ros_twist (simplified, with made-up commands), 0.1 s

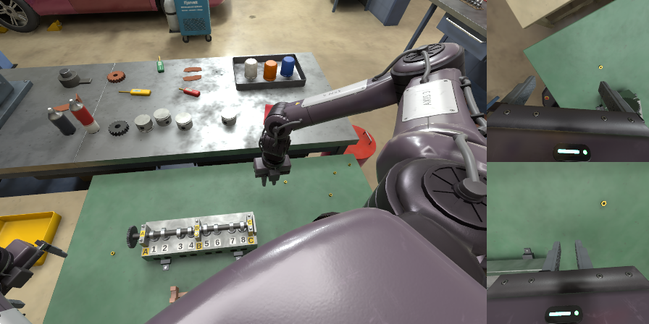R 386 -354 117, -1 1 -100, -48 -88 0, 24. L 479 304 182, 0 0 -100, 50 -87 0, 110. Base. Head -36 54. Camera 114 -45 792, 47 -34 -81, -59 -81 0

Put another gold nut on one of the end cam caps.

right_twist: {linear: {x: 0.010, y: -0.169, z: -0.069}, angular: {x: 0.00, y: 0.00, z: 0.70}}
right_gripper: {position: 0.024}
left_twist: {linear: {x: 0.000, y: 0.000, z: 0.000}, angular: {x: 0.00, y: 0.00, z: 0.00}}
left_gripper: {position: 0.110}
cmd_vel: {linear: {x: 0.000, y: 0.000}, angular: {z: 0.00}}
head: {pan: 0.00, tilt: 0.00}
